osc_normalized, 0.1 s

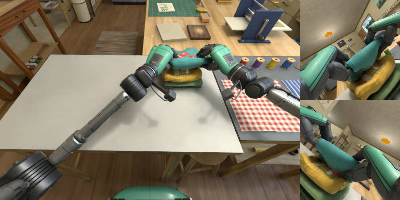R 578 -188 968, 67 43 -60, 52 32 80, 4, tips 15 34 125, 22 52 126, 7 53 128, -13 48 122, -28 84 110. L 569 -87 972, 66 -44 -61, -51 33 -80, 0, tips 17 -38 124, 22 -55 127, 3 -49 127, -13 -47 122, -27 -49 109. Base. Head 0 46. Camera 129 0 1299, 61 0 -79, 0 -100 0

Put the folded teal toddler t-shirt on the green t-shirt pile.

[-0.002, 0.000, -0.003, 0.000, 0.000, 0.000, 1.00, 0.000, 0.000, 0.000, 0.000, 0.000, 0.000, 0.000, 0.000, 0.000, 0.000, 0.000, 0.000, 0.000, 0.000, 0.000, 0.000, 0.000, 0.000, 0.000, 0.000, 0.000, 1.00, 0.000, 0.000, 0.000, 0.000, 0.000, 0.000, 0.000, 0.000, 0.000, 0.000, 0.000, 0.000, 0.000, 0.000, 0.000, 0.000, 0.000, 0.000, 0.000, 0.000]
